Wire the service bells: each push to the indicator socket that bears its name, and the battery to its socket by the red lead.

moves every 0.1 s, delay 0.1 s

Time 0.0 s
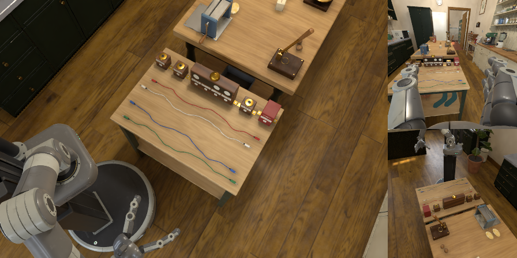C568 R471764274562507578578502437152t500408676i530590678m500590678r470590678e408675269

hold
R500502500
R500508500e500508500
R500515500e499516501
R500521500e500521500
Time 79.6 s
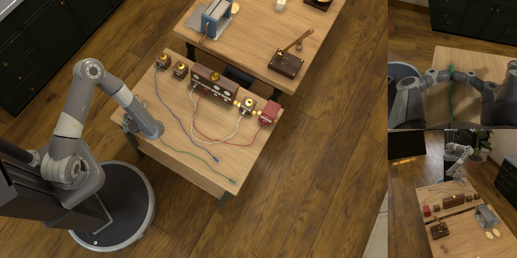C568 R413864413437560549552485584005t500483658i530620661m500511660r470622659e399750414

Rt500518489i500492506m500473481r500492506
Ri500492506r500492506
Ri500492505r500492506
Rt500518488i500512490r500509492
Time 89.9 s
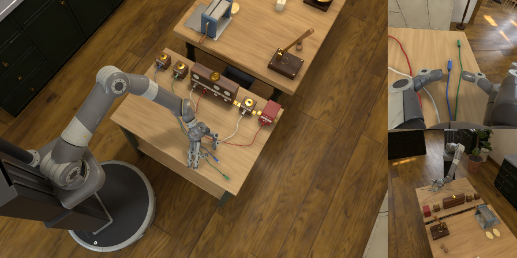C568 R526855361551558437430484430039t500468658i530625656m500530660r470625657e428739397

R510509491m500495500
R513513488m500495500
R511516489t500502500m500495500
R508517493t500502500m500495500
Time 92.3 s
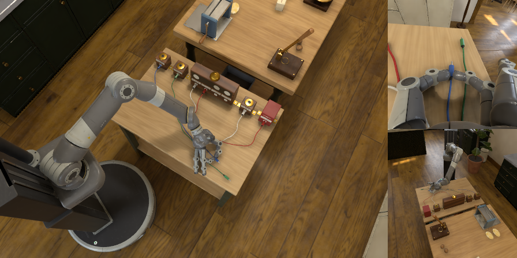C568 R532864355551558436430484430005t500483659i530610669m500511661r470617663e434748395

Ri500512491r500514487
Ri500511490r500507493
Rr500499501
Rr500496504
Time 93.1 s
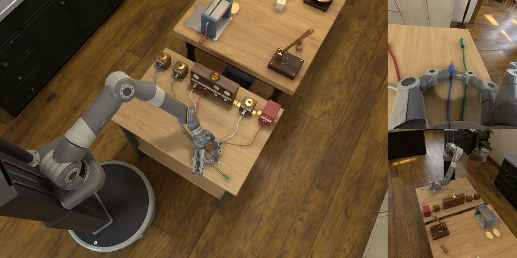C568 R532864355551558437430485430005t500483659i530625657m500511661r470626655e434748396

R500497501
R500492503500498500500
R500485508499493500500
R500481514499489500500
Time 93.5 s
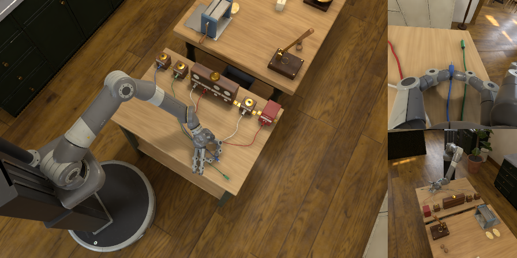C568 R533862356553558438432485428005t500483659i530626656m500511661r470626656e433746396

R500482519499485500500
R500486523498482500500
R501489526498481500500e469501520
R501491527498481499500e466508523
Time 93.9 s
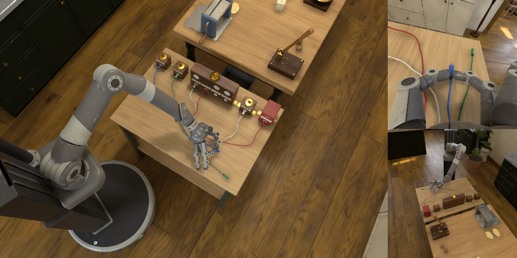C568 R533854367568557454455482412005t500483659i530626656m500511661r470626656e421741402

R501494527498481499500e463517525
R501496524498482500500e455536531
R500499517499487500500e451556533
R500498512499492500500e451567528
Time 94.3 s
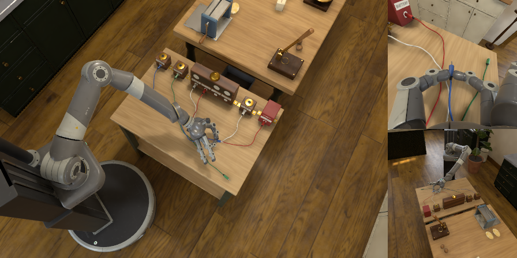C568 R534852378578556471478480404005t500483659i530626656m500511661r470626656e403755414

R500497509499494500500e461564518
R501497511499493499500e470553510
R501498512500493499500
R501499511500493500500
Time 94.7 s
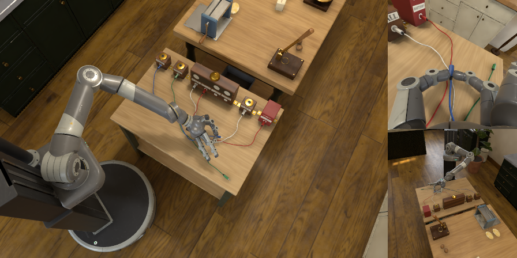C568 R534851382580556478488479403005t500483659i530626656m500511661r470626656e389777420

R502499515499489500500e485535500
R503500522498483499500e485546497
R503499527498481499500e487549494
R503499528498481500500
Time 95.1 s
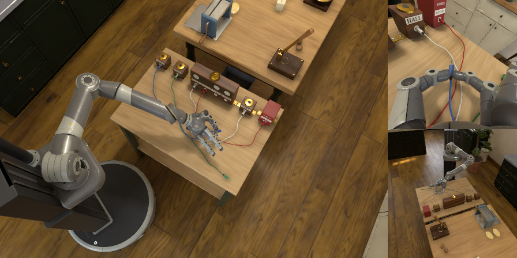C568 R536851392583555495509477403005t500483659i530626656m500511661r470626656e384794419

R503501528499480500500e501529493
R504502527499480500500e507513496
R504502526499480500500e511508497
R505503526499481500500e514509496
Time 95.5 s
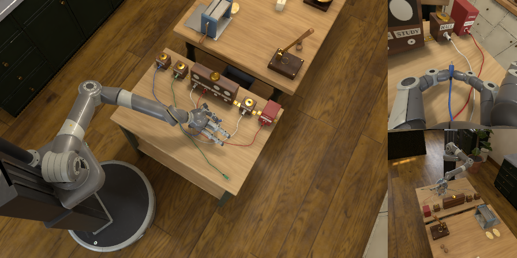C568 R537851404582556515534474410005t500483659i530626656m500511661r470626656e384801417

R505504526499481500500e518502497
R506504525499481500500e521499497
R507505525499481500500
R507507524498481501500
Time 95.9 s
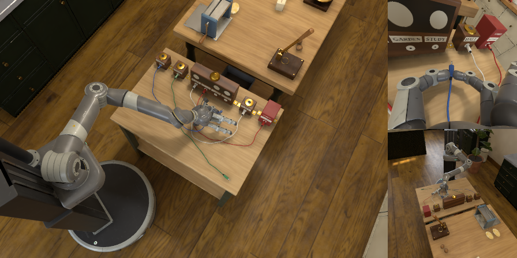C568 R539852416574556537558472424005t500483659i530626656m500511661r470626656e391802416

R507508520499481501500e529501493
R507508515499482500500e531496493
R507506510499486500500
R505505507500491501500
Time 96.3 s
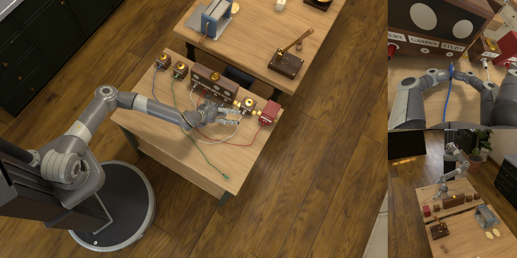C568 R542856425562557554577470444005t500483659i530626656m500511661r470626656e402804412

R503503503500495501500
R502501501
R501501500
hold
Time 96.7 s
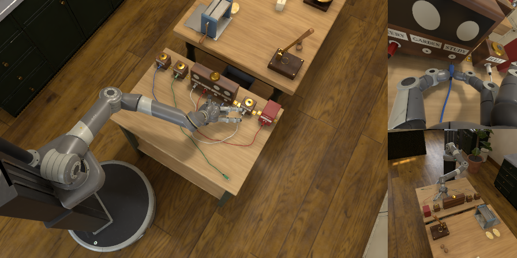C568 R543857427558558557581471449005t500483659i530626656m500511661r470626656e408805410

hold
hold
R502499501500499500500
R503499503500497500500
R504500504
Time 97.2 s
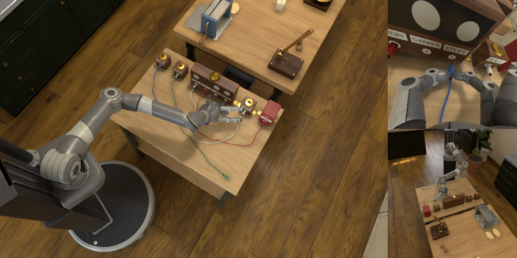C568 R543857428556558559582471451005t500483659i530626656m500511661r470626656e409805410

R503500504
R503500505
R504500506
R504499507
